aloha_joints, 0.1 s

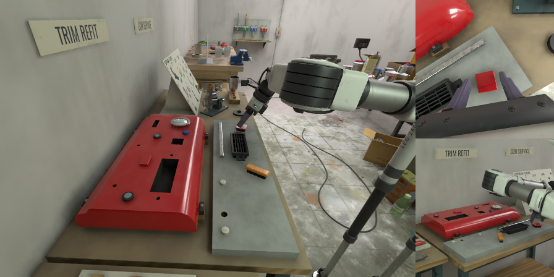R joints -17 99 98 118 114 77 -90, 664 -309 903, 45 -12 -89, -27 -96 0, 59. Torso joints 634. Base. Camera 752 481 1275, 6 -86 -51, -100 -8 3
[-0.305, 1.733, 1.707, 2.067, 1.985, 1.352, -1.571, 0.54, 0.634, 0.000, 0.000, 0.000]

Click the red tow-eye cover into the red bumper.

[-0.300, 1.718, 1.729, 2.067, 2.011, 1.344, -1.582, 0.54, 0.634, 0.000, 0.000, 0.000]
